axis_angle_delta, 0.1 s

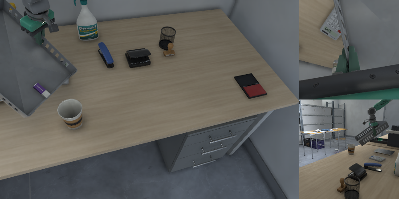R 228 -290 251, -15 -19 -97, 71 -70 3, 3. Camera 1006 -157 849, -55 25 -80, 30 95 9

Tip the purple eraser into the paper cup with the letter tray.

position: 0.1 0.1 0.2; rotation: -0.96 -0.27 -0.01 1.1; gripper: 0.0
